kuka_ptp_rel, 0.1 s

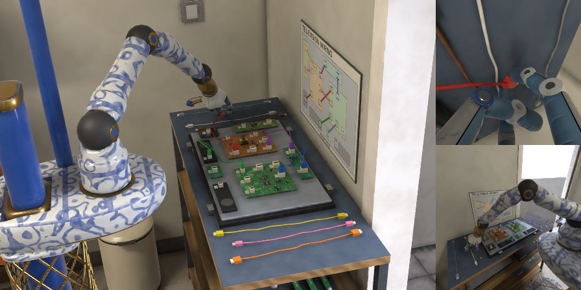R joints -58 58 -16 79 45 17 -38, 510 512 34, 33 40 -86, 54 66 52, 23, tips 0 28 103, 14 3 149, -15 4 150. Torso joints 590. Base. Camera 109 -1515 1053, 16 86 -49, 97 -22 -6

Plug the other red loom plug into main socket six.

PTP_REL {A1 -0.05, A2 -0.10, A3 -0.08, A4 0.04, A5 -0.06, A6 0.09, A7 0.08}
GRIP(8.2)
